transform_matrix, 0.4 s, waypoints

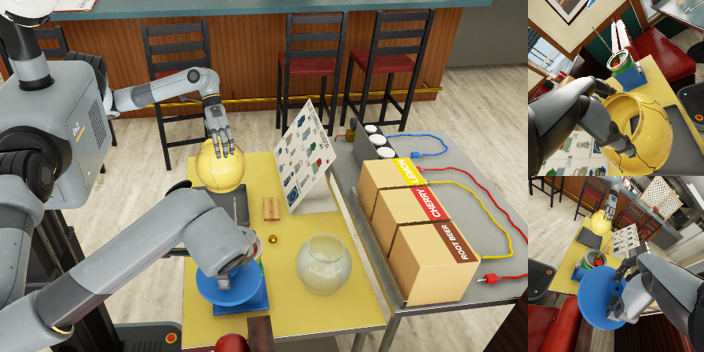R 450 -331 469, -1 0 -100, 26 97 0, 14, tips 18 25 108, 26 66 109, 6 45 64, -14 43 56. L 389 330 298, 2 -4 -100, -35 94 -5, 96, tips 18 13 122, 29 -108 123, 6 -108 123, -18 -103 121. Base. Camera 482 -806 1077, 5 78 -63, 100 -6 1
right matrix: -0.967 0.256 -0.007 0.450 0.256 0.967 0.001 -0.331 0.007 -0.001 -1.000 0.469; gripper: 0.014; thumb: 0.018 0.025 0.108; index: 0.026 0.066 0.109; middle: 0.006 0.045 0.064; ring: -0.014 0.043 0.056
left matrix: -0.938 -0.346 0.020 0.389 -0.346 0.937 -0.041 0.330 -0.004 -0.045 -0.999 0.298; gripper: 0.096; thumb: 0.018 0.013 0.122; index: 0.029 -0.108 0.123; middle: 0.006 -0.108 0.123; ring: -0.018 -0.103 0.121
base: 0.000 0.000 0.000

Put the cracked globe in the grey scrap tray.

right gripper: 0.000; thumb: 0.021 0.046 0.100; index: 0.024 0.045 0.095; middle: 0.006 0.045 0.063; ring: -0.013 0.042 0.057
left matrix: -0.940 -0.340 0.020 0.380 -0.341 0.939 -0.036 0.336 -0.006 -0.041 -0.999 0.239; gripper: 0.090; thumb: 0.021 -0.026 0.125; index: 0.027 -0.083 0.128; middle: 0.005 -0.096 0.124
